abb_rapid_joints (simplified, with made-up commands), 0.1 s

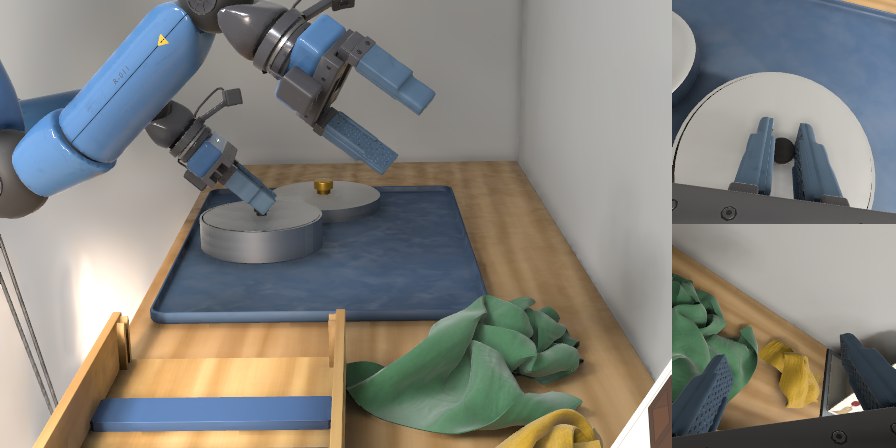R joints 18 17 117 0 -79 122, 627 -397 281, 78 -26 -57, 29 -66 69, 94. L joints -20 -19 120 -18 -56 -157, 470 131 75, 75 -1 -67, -1 -100 0, 21. Torso joints 747. Camera 546 -1460 491, 2 96 -27, 100 -2 -2
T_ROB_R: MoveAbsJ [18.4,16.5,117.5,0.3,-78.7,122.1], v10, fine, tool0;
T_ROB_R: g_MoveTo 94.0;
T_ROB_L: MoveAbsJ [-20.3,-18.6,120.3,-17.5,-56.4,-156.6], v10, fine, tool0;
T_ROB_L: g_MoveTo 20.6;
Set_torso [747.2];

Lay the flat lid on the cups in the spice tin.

T_ROB_L: MoveAbsJ [-20.3,-18.7,119.7,-17.6,-55.8,-156.3], v30, fine, tool0;
T_ROB_L: g_MoveTo 0.0;
